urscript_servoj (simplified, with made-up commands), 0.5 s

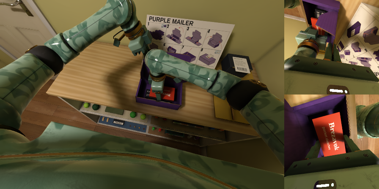R joints 67 6 -83 84 103 -127 31, 430 -16 69, 0 -20 -98, -100 0 0, 74. L joints 67 28 -56 93 113 -101 -4, 504 56 208, 0 -51 -86, 100 0 0, 3. Torso joints 354. Base. Camera 124 14 572, 47 10 -88, 21 -98 0
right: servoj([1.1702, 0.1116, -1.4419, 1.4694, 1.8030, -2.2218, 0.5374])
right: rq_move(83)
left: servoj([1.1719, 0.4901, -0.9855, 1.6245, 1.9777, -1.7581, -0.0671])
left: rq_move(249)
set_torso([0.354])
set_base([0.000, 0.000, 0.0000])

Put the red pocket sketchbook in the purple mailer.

right: servoj([1.1222, 0.1022, -1.4417, 1.4289, 1.7197, -2.1742, 0.4812])
right: rq_move(106)
left: servoj([1.1727, 0.4895, -0.9864, 1.6234, 1.9790, -1.7596, -0.0670])
left: rq_move(255)
